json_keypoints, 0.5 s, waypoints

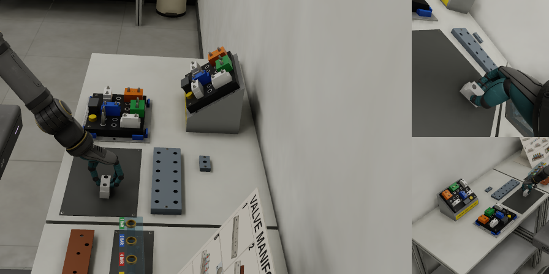R 445 -147 31, 0 -1 -100, 100 4 0, 17, tips 13 26 104, 18 56 105, 3 55 105. Base. Camera 568 -1222 880, 8 83 -55, 100 -5 8
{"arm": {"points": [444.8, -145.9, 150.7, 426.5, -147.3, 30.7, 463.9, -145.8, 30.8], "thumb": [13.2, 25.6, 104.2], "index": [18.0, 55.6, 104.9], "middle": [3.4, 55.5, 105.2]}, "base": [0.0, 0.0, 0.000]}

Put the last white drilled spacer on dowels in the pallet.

{"arm": {"points": [453.3, -135.4, 202.4, 442.4, -136.5, 82.4, 465.1, -135.6, 82.4], "thumb": [14.0, 38.7, 100.5], "index": [17.7, 48.0, 103.1], "middle": [3.6, 51.1, 103.5]}, "base": [0.0, 0.0, -0.001]}
